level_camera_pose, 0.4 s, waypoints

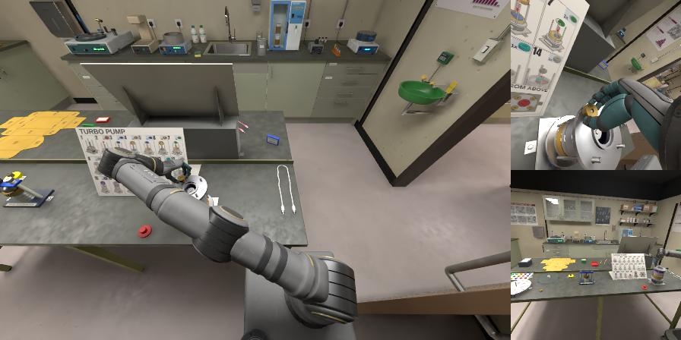R -267 490 375, 3 100 4, 66 -5 75, 20, tips 11 22 104, 20 55 105, 5 55 104. Base. Head 0 50. Camera 688, 0 77 64, 100 0 0
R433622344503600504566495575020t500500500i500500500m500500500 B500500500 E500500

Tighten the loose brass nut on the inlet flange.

R433622344504600504567495574006t502502500m500500499
